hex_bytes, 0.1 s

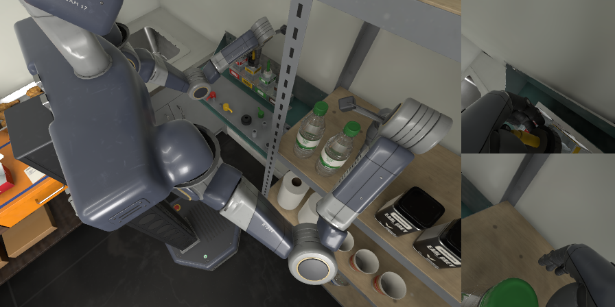R 314 513 309, 0 100 0, 58 0 81, 96, tips 15 -12 123, 21 106 124, 4 106 125, -13 107 122, -28 104 102. L 55 702 865, 0 100 -1, 34 -1 -94, 47, tips 15 -16 124, 23 -78 125, 6 -77 125, -10 -41 66, -22 -39 59. Base. Camera 1744, -6 87 49, 100 7 0

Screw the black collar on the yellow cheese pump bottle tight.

8008008008008008000008008008008008008008008008008008008008008008008067FF80080280B94B9DA800800800800800800800800800800800800800800800800800800
